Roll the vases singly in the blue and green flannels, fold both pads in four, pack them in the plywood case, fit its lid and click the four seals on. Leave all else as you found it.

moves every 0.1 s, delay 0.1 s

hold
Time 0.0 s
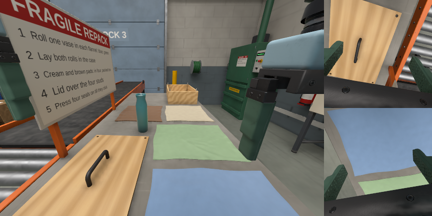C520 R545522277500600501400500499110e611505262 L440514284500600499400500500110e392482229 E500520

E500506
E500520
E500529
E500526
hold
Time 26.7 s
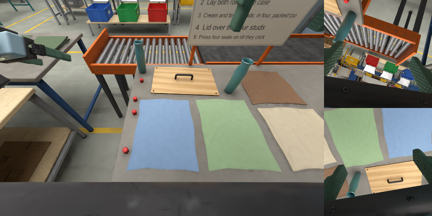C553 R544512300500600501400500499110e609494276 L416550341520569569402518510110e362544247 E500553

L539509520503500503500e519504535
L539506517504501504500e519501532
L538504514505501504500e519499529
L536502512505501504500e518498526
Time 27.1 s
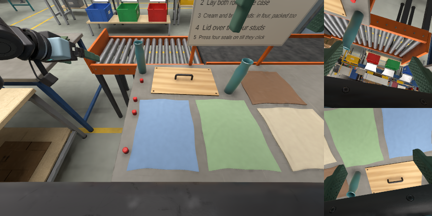C553 R544512300500600501400500499110e609494276 L433554350516567572401512511110e370546263 E500553

L533499510505500504500e518496524
L530498507505500504500e517496521
L527498506504501503500e516496518
L523498505504501502500e513496514
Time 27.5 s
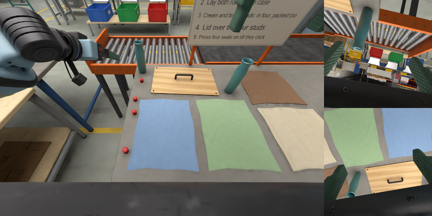C553 R545512300500600501400500499110e609494276 L448554354512562577401505512110e379544274 E500553

L519498503504501502500e511496511
L515499502503501502500e509496509
L511498502502501501500e506497506
L507499501501501501500
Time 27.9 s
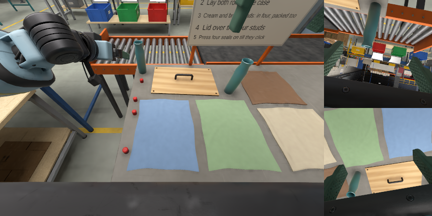C553 R545512300500600501400500499110e609494276 L457554356511558581401501514110e384542280 E500553

hold
L501500500
L500500500
hold
hold
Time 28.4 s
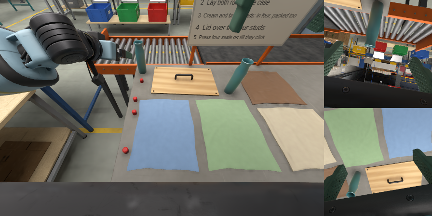C553 R545512300500600501400500499110e609494276 L459553356512558581401500514110e385542280 E500553

L502506506502500500500
L504513514504500499500
L506520523505500499500
L508523528506500499500
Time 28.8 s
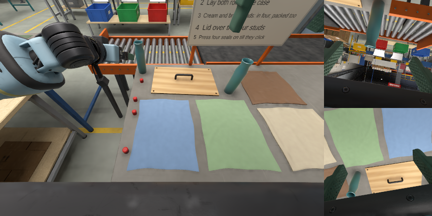C553 R545512300500600501400500499110e609494276 L460557361512554583401500514110e386544281 E500553

L508525531507500499500e513516507
L508525532507500499500e514516507
L507524533508500499500e516517508
L507523532508500499500
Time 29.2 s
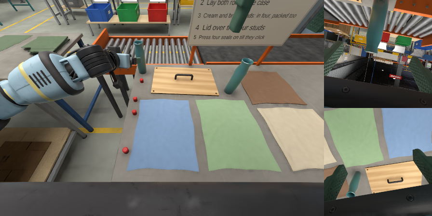C553 R545512300500600501400500499110e609494276 L464569376513544589401500514110e393553285 E500553

L507522533507500499500
L507522534507500499500
L506522534505500499500
L505521533503500500500e525509509
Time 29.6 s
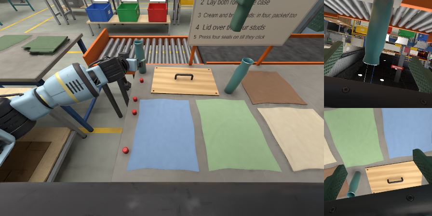C553 R545512300500600501400500499110e609494276 L466578389513536592401500514110e400559287 E500553

L504517529502500500500e523504509
L504515525e522503508
L502511519e518502507
L501507513e513501505
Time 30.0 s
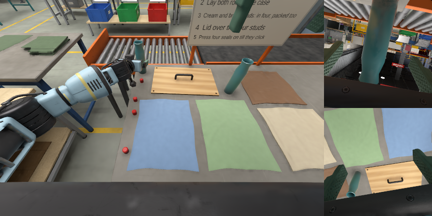C553 R545512300500600501400500499110e609494276 L468585402513534593401500514110e410562291 E500553

L500504506e506501502
Le502500501
L500500500
hold
L500500501500500500495
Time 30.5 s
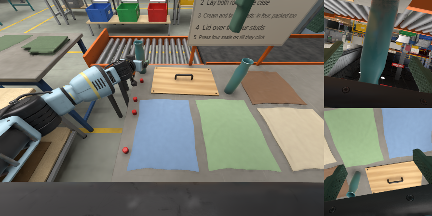C553 R545512300500600501400500499110e609494276 L468587404513534593401500514110e414563292 E500553

L501501504
L502503508500500500490
L503505513
L504507517500500500489
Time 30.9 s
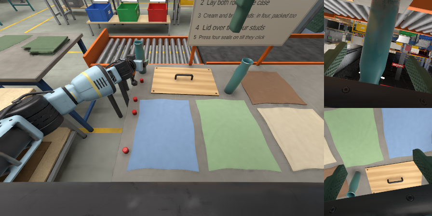C553 R545512300500600501400500499110e609494276 L469588406513534593401500514096e416563293 E500553

L504507518
L503507518500500500491
L502506516
L502505513500499500496
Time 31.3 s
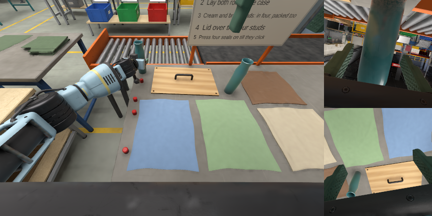C553 R545512300500600501400500499110e609494276 L470591414513534593401500514076e426562296 E500553

L501504509
L501502506500500500500
hold
hold
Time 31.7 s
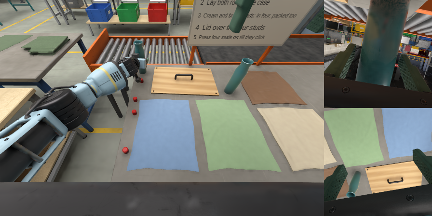C553 R545512300500600501400500499110e609494276 L471592418513534593401500513072e434561297 E500553

hold
L500500501500500500495
hold
L500500500500500500495
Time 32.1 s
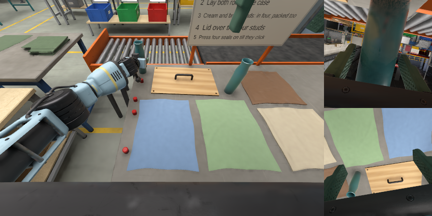C553 R545512300500600501400500499110e609494276 L471592419513534593401500514067e435561297 E500553

hold
L499500500500500500495
L500500500
L500500500500500500495
